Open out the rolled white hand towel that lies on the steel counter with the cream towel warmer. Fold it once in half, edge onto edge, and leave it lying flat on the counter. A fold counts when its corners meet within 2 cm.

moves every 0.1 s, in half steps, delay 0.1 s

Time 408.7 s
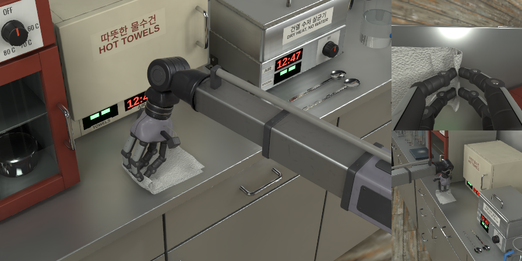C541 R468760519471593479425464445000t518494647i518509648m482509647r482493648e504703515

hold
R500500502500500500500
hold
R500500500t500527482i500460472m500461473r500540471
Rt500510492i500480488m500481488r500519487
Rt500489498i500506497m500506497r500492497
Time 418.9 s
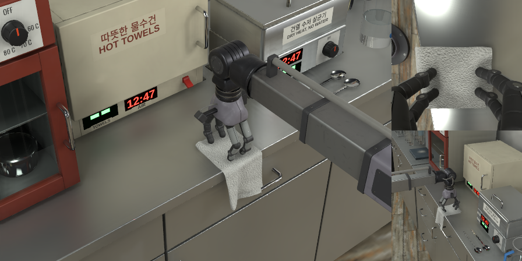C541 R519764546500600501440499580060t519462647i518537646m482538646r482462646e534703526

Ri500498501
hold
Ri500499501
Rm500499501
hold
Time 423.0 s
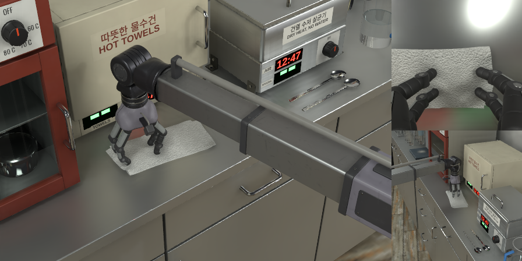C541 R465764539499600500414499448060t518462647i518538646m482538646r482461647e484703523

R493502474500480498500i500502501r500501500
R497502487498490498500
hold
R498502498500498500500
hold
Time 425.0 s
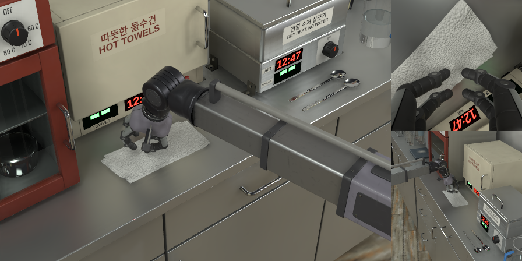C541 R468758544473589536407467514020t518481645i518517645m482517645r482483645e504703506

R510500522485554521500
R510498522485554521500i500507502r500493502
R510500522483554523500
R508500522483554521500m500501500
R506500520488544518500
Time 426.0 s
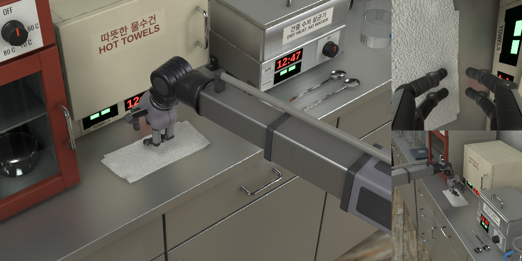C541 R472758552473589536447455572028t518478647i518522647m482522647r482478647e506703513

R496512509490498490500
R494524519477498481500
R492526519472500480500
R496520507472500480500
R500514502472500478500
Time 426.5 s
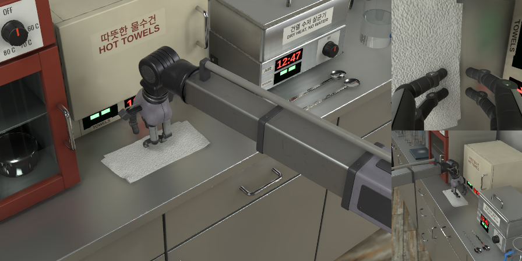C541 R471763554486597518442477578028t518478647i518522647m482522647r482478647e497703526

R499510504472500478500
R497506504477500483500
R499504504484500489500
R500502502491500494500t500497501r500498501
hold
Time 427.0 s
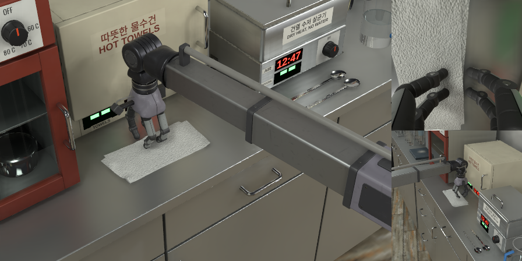C541 R471764555500600500440500580027t518479646i518522647m482522647r482479646e489703538

Rr500497501
hold
hold
Rt501497501r500497502
hold
Rr500496502
R500502500t500498501
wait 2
Rt500505500i500495500m500495500r500504501
Rr500504500
R500502500t500506500i500495500m500495500r500505500
Rt500505500i500495500m500495500r500505500
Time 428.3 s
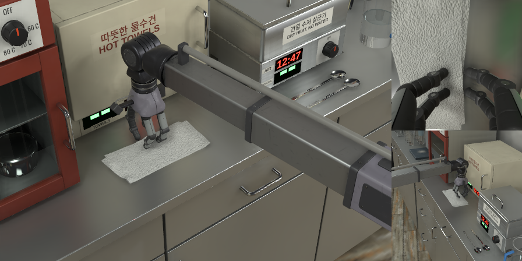C541 R471764554500600499440501580021t519482647i518518647m482518647r482482646e489703538

Rt500505500i500495500m500495500r500504500
Rt500505500i500495500m500495500r500504500
Rt500505500i500494500m500494500r500504500
Rt500505500i500494500m500494500
Rt500505500i500493499m500494499r500504500
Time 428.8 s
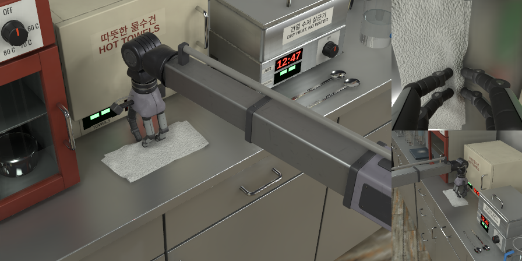C541 R471764554500600499440501580010t519488647i518514647m482512647r482488646e489703538

Rt500500499i500492499m500493499r500505500
Rt500500499i500497498m500493499
Rt500502499i500495498m500497498r500501499
Rt500514495i500481491m500482491r500517493
Rt500524488i500467481m500467480r500531482
Rt500529482i500459471m500459471r500539473
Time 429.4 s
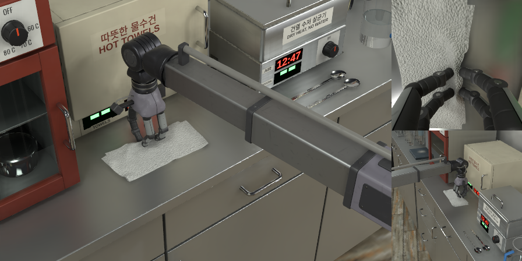C541 R471764554500600500440500580001t519492646i518509646m482508646r482491645e489703538

Rt500527483m500461472r500537475
hold
Rr500536475
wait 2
R504500493514500509500
R509496486528500520500
R514488480536500526500
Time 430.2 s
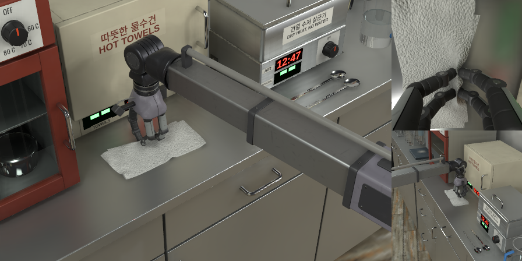C541 R472764553493599509441489580000t519493645i518509646m482507646r482492645e494703531

R513482484536500526500
R513476484534500525500
R511470484532500525500
R509472486527500520500
R506478489520500514500
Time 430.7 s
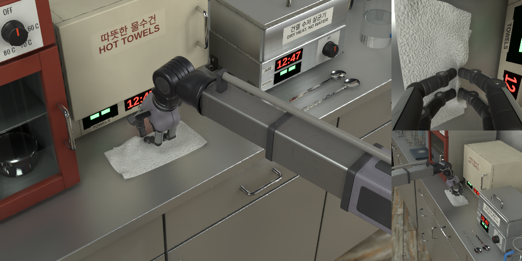C541 R474757550472588538447453571000t519493645i518509646m482507646r482492645e510703510

R503488495511500508500
hold
R500500502
hold
hold
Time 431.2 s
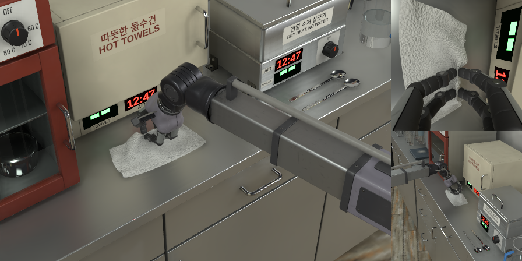C541 R475756550469586541449448569000t519494645i518509646m482507646r482492645e512703507

hold
R489518514488500489500
R480532528473500480500
R478534528466500477500
R487526516466500475500
R492520509466500475500
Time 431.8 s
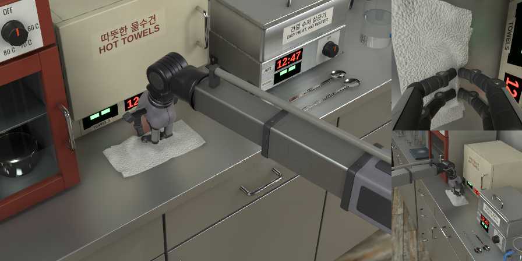C541 R471762554482595524443470577000t519493645i518509646m482507646r482492645e499703524

R494516509468500475500
R497508505473500480500
R500502502482500486500
R500502502489500492500
hold
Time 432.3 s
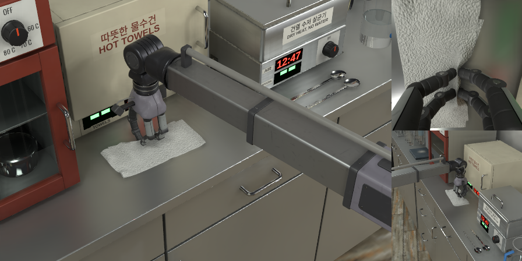C541 R471764555500600501440499580000t519493645i518509646m482507646r482492645e489703537

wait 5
Ri500461472m500462473
Rt500520488i500468479m500470480r500529482
Rt500502497i500489493m500491494r500509495
Rt500487501i500510500m500511500r500489501
Rt500484502i500515501m500516501r500484502
R500500500t500483502i500518502m500518502r500482503
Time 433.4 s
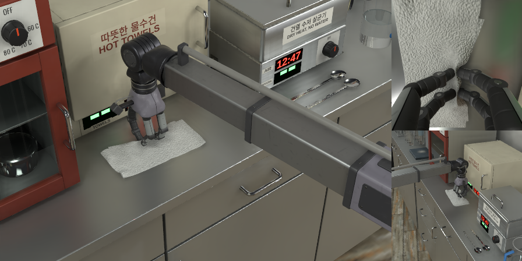C541 R471765555500600500440500580013t519485645i518514645m482514645r482486645e488703537

Rt500488502i500511502m500511502r500489502
Rt500491501i500503500m500503500r500493501
Rm500499500
Rt500501500i500496499m500496499r500501500
Rt500509498i500488496m500488496r500511497
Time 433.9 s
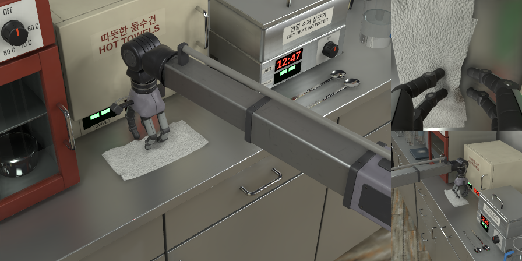C541 R471764555500600500440500580033t519474646i518523646m482523646r482477646e488703538

Rt500517495i500478492m500478492r500522493
Rt500519493i500475489m500475489r500526489
Rt500511497i500487496m500487496r500514495
Rt500503501i500497501m500495500r500506499
R500500498507500506500t500499502i500503503m500500502r500501501
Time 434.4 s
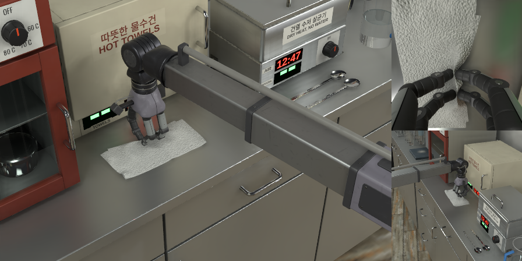C541 R471765555500600500440500580000t519489643i518505641m482508642r482491642e489703537

R504498493519500516500i500504503m500501502r500500502
R509492488528500522500t500498502m500502502r500499502
R509486488532500523500i500504503m500502502r500498502
R508480491532500523500t500493502i500510503m500510502r500490502
R508476491532500525500t500490501i500514502m500513502r500487502
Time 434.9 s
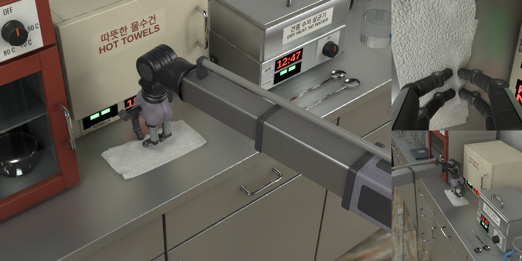C541 R472762553482595524443470577010t519486646i518511645m482512645r482488645e501703521

R506478493523500517500
hold
hold
R497508505497502485500
R494514507494506468500
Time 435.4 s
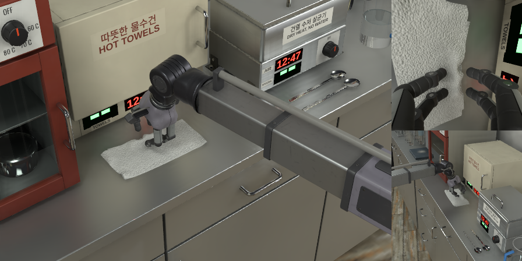C541 R473760553479592533444461573030t519477646i518523646m482523647r482477647e504703516

R490514510494506462500
R491508512496506462500
R492502511496506462500
R490496508496506462500
R492494509496506469500
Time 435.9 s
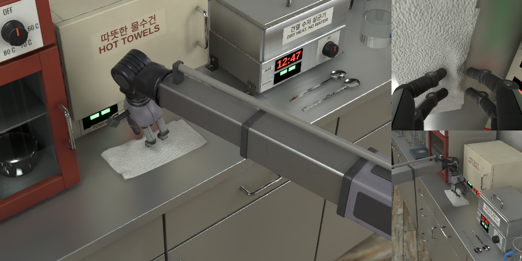C541 R471761555514595529439485578030t519477646i518523646m482523647r482477647e481703522

R494494507496504479500
R498496502498502489500
R500498500
hold
hold
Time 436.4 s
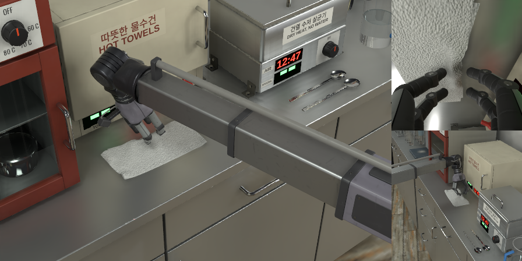C541 R471760556525593527440493580030t519477646i518523646m482523647r482477647e475703524

R509510496486500507500
R516518491473500513500
R514514493473502513500
R507510497481502510500
R502504498491500506500
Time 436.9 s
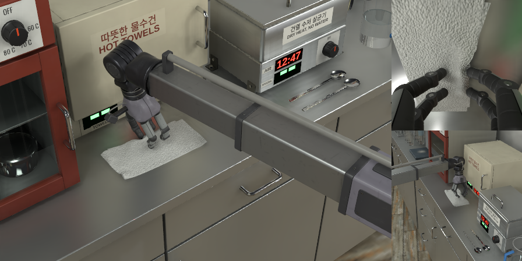C541 R473763554516598510441501581030t519477646i518523646m482523647r482477647e481703532

hold
Ri500500501
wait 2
R500502500
hold
R500502500498500500500
hold
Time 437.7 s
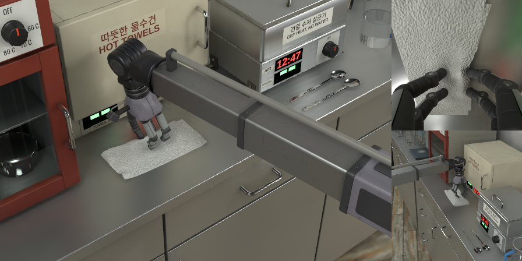C541 R473764554515598509440501580029t519477646i518522646m482523647r482477647e482703532

hold
R500500498t500496501i500505502m500503500r500497500
R503500496t500495501i500506502
R503502495t500492501i500509502m500505500r500495500
R503502495t500495500i500507501m500502500r500498500
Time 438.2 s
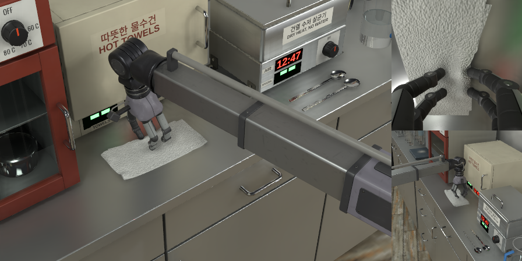C541 R474764554514599509440502580036t519474647i518525646m482526647r482474647e483703532

R503502495500500498500t500492500i500511501m500505500r500495500
R503502495t500494500i500509502m500502500r500497500
R503500495500500498500t500490500i500513502m500506500r500494500
R503500495i500511502m500503500r500497500
R503502496t500490500i500515501m500507500r500494500
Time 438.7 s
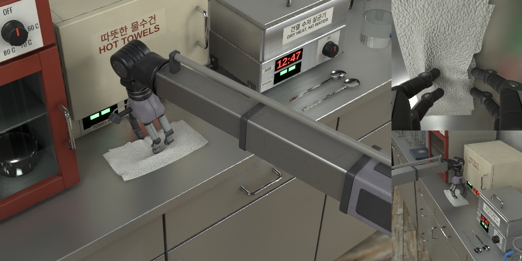C541 R475764552514599509441501580053t519464646i518532646m482531647r482468647e484703530

R503502496t500498500m500505500
R503502496t500498500i500516501m500507500r500493500
R503502496t500499500i500515501m500505500
R502500498500500500500t500495500i500516500m500506500r500494500
R502502498m500503500r500496500
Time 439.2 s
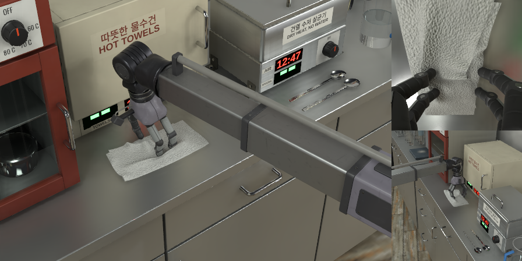C541 R476764550514599510440500580069t519460646i518545646m482539647r482461647e486703528

R503502496t500493500i500513500m500505500r500494500
R503500496t500493500i500509500m500504500r500494500
R500500498t500491500i500509500m500506500r500491500
R501500496t500493500i500506500r500495500
Ri500504500r500498500
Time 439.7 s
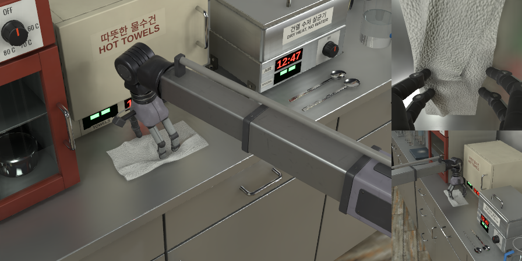C541 R477764549514599510440500580090t519450646i518556646m482546647r482453647e487703527

R500500500t500500501m500498500r500502500
Rt500510500i500488501m500489499r500511499
Rt500518499i500477500m500479497r500521498
Rt500523497i500467498m500471495r500528495
Rt500515498i500476498m500482497r500518497
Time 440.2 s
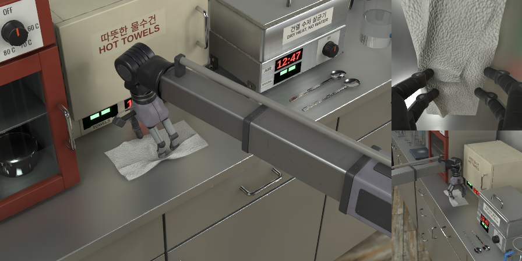C541 R477764549514599510441500580059t519465646i518539646m482528644r482471645e487703527

Rt500512498i500484498m500488498r500512498
Rt500508500m500495501r500505501
Rt500505501i500498501m500499502r500501502
Ri500501501m500501502r500499502
Rt500501501
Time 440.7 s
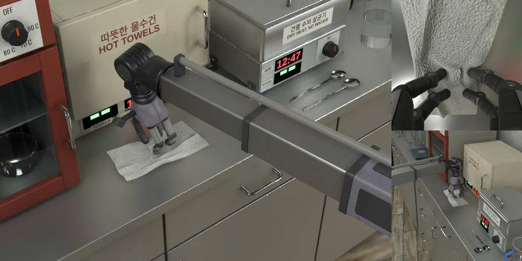C541 R477764549514599509441501580032t519478645i518525645m482518645r482481645e486703527

Ri500501501m500500501
R498496500506500491500t500499501i500502501m500503501r500498501
R496488497517500479500t500490501i500508501m500512502r500489502
R493480494523500470500t500483501i500514501m500521502r500481502
R493472494525500468500t500486501i500510501m500517501r500484501
R495474497523488476500t500499500i500499500m500504500r500497500
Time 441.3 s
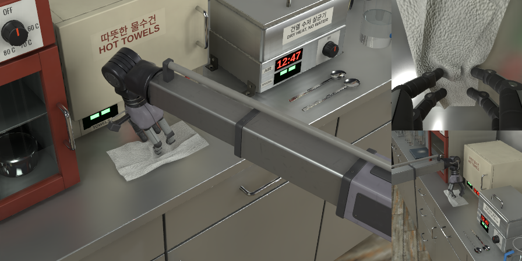C541 R476760549530593521441501580053t519466647i518535647m482532647r482468647e476703519

R496482499517470489500t500499500i500501500m500503500r500497500
R498490502511456496500t500494500i500506500m500507500r500493500
R499494504508448500500t500487500i500513500m500513500r500486500
R497494505506444499500t500489500
R497492505507444495500r500493499
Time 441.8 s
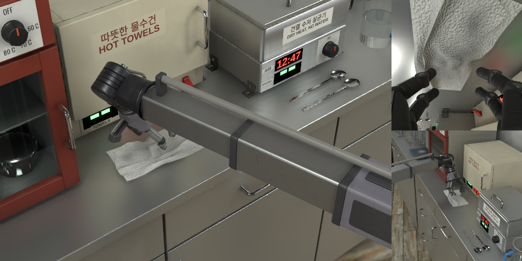C541 R475756550525587543416497555071t519456647i518543647m482543647r482457647e481703508

R495492505506444493500
R494494507504442491500
R496496507502444490500i500501500
R496500509500444492500
R494504509497442493500
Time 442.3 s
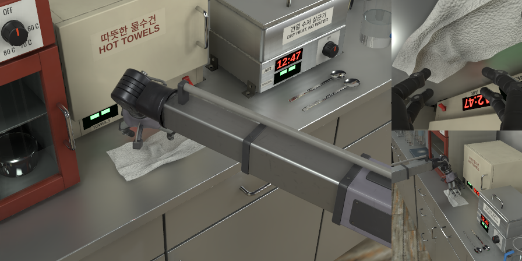C541 R473755552505584554400503505079t519452647i518547647m482547647r482452646e491703504

R492506509495442497500
R493506507494442501500
R494506507493442503500
R494504507495450505500
R495502505497462505500
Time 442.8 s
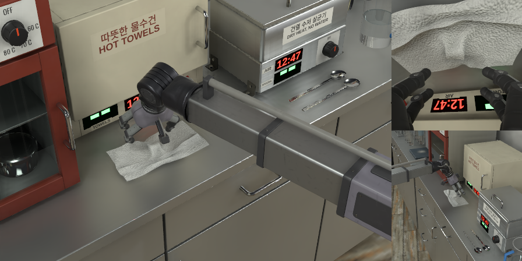C541 R471756554478586545412502452080t519452647i518548647m482547647r482452646e504703511

R498500502497478504500
R500500502
R500500502500498500500
hold
hold
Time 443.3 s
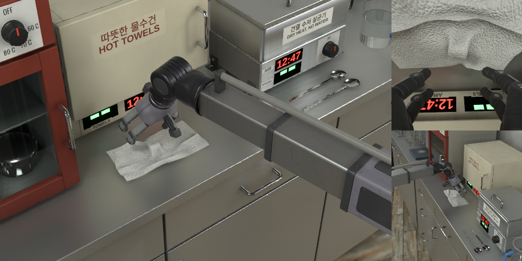C541 R470756555470587540420500440080t519452647i518548647m482547647r482452646e507703513

R494510509491504496500
R486524528478508487500
R485530534471508482500
R490528520470506479500
R496518507475502481500
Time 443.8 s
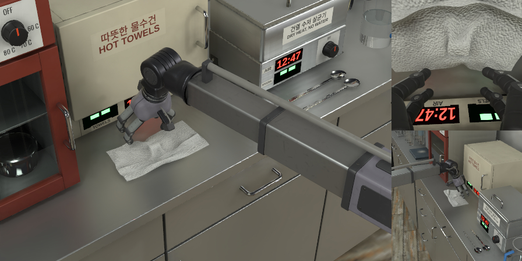C541 R468761559481595526417498444080t519452647i518548647m482547647r482452646e496703528

R497512504481500484500
R500506502490500490500
hold
hold
R500502500500500500500
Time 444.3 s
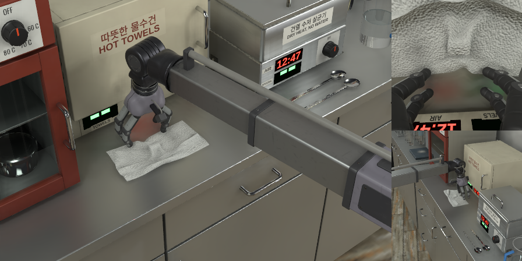C541 R468764560490598515416500445080t519452647i518548647m482547647r482452646e491703533

hold
hold
R500502500
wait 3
R500504500t500500499
hold
Ri500499501
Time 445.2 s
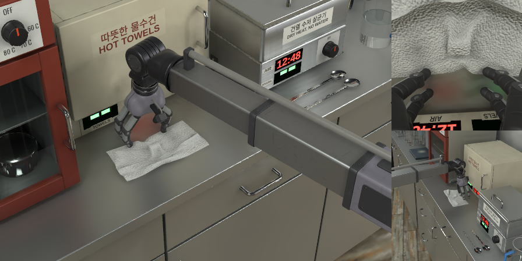C541 R468764559490598514416500445081t518452646i518549646m482547647r482452646e491704534

hold
hold
R515502479t500500501
R531502457502498498500
R540502445i500498502
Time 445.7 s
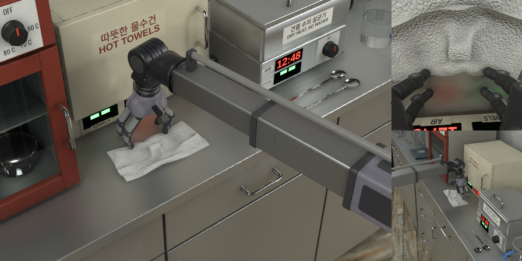C541 R471764555490599514417499445082t518451646i518549646m482547647r482452646e495704530

R540502445502496500500
R540502445t501501501i500497502
R540504445500496498500
R540504445i500496501
R540504445i500495502
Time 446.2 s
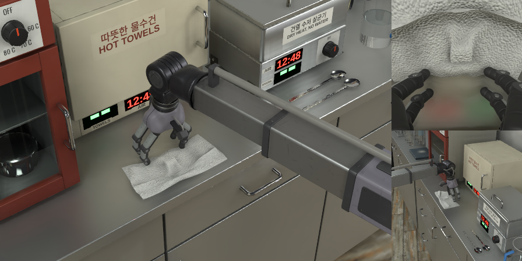C541 R481764541490599513418499443084t518451647i518550646m482547647r482452646e505704516

R540504443502496500500
R540504443t502502501i500494502
R540504445
R538504447502498498500t502503501
R532504454502496498500i500493502
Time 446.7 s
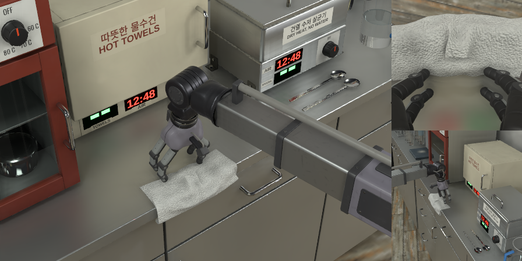C541 R492764527490599513419499442084t518450647i518550646m482547647r482452646e516704503

R525504466t502504501i500493502
R514504482i500493502
R506502491
Rt501504501i500493502
Ri500493502
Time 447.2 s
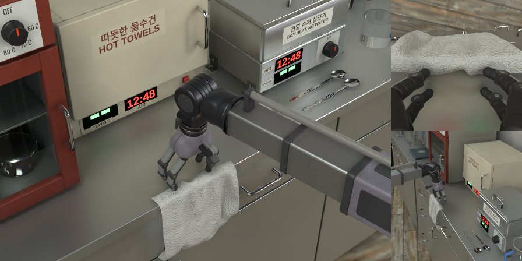C541 R495764522490599513420500441082t519451647i518549646m482547647r482452646e519704498

Rt501504501
hold
hold
Rt500505500
hold
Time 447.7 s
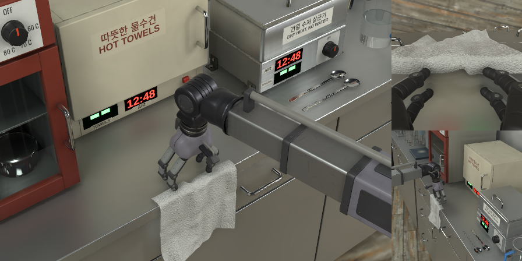C541 R495764522490599513420500441081t519451647i518549646m482547647r482452646e519704498

Rt500505501i500493503
hold
hold
hold
Ri500493502
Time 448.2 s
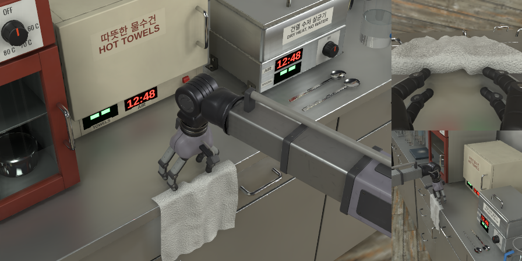C541 R495764522490599513419499441081t519452647i518548647m482547647r482452646e519704499

Rt500505500
hold
hold
hold
Rt500505501
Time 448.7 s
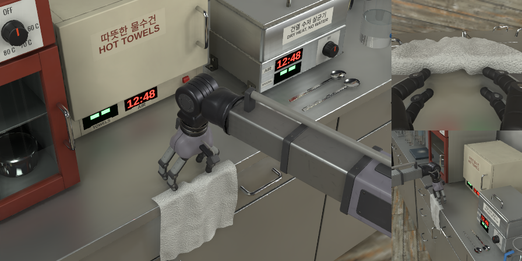C541 R495764522490599512419499441081t519452646i518548647m482547647r482452646e519704499

hold
Rt499505501
hold
hold
Ri500493502
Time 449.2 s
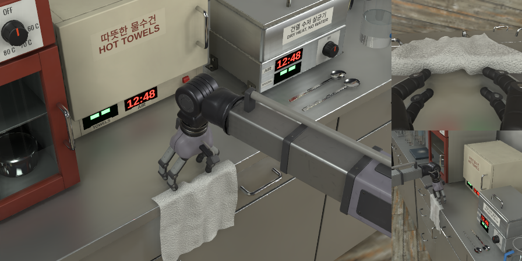C541 R495764522490599512419499441080t518452647i518548647m482547647r482452646e519704499

R498500502
Rt501504501
Rt501504501i500493501
R500500502504498501500
hold
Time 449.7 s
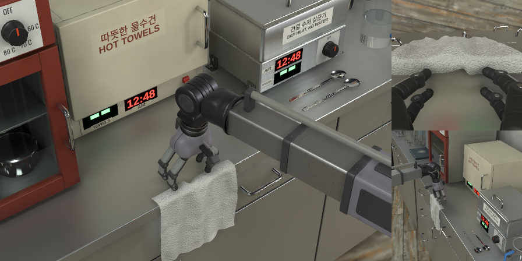C541 R495764522490599513419499441079t518453647i518548647m482547647r482452646e520703498

hold
Rt501503500
R494500507t501502500
R481500525
R469502543502500500500
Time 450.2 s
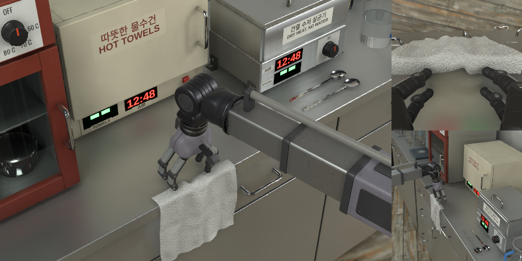C541 R494764524490599513420499440076t519454647i518546647m482547647r482452646e518703500

R463502552t499501500
R461502551502500498500t499500500i500498500
R458502553t499499500
R460502553502500500500i500501501
R460502553500500500500t500498500i500502501
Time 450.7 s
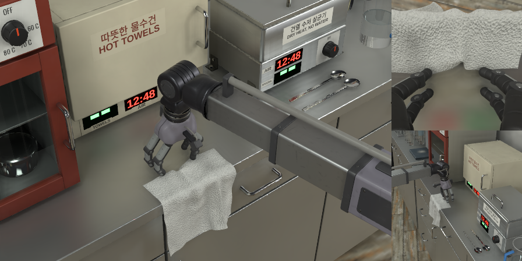C541 R485764536491599511420500440073t519454647i518543646m482547647r482452646e508703513

R461502551i500503501
R461502551i500504501
R460500553502502500500i500504501
R461502551i500504501
R461502551502500500500t499500501
